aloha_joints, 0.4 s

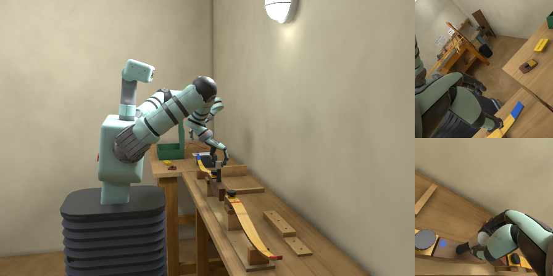R joints 132 36 -105 119 -123 94 -75, 414 -23 191, 0 0 -100, 90 -44 0, 23, tips 13 21 104, 17 57 105, 3 56 105. L joints 116 83 -120 78 -120 149 -54, 409 477 217, 1 0 -100, 100 -1 1, 58, tips 13 -4 105, 17 -74 105, 3 -75 106. Torso joints 248. Base. Camera 88 -1505 583, 18 97 -18, 98 -19 -1
[2.029, 1.451, -2.102, 1.357, -2.086, 2.603, -0.944, 0.72, 0.013, -0.004, 0.105, 0.017, -0.074, 0.105, 0.003, -0.075, 0.106, 2.301, 0.625, -1.826, 2.079, -2.139, 1.645, -1.302, 0.28, 0.013, 0.021, 0.104, 0.017, 0.057, 0.105, 0.003, 0.056, 0.105, 0.248, 0.000, 0.000, 0.000]

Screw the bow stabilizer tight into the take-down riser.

[2.031, 1.452, -2.101, 1.361, -2.086, 2.604, -0.941, 0.72, 0.013, -0.004, 0.105, 0.017, -0.074, 0.105, 0.003, -0.075, 0.106, 2.274, 0.425, -1.851, 1.676, -1.833, 2.059, -0.965, 0.10, 0.015, 0.041, 0.098, 0.017, 0.043, 0.101, 0.003, 0.049, 0.103, 0.248, 0.000, 0.000, 0.000]
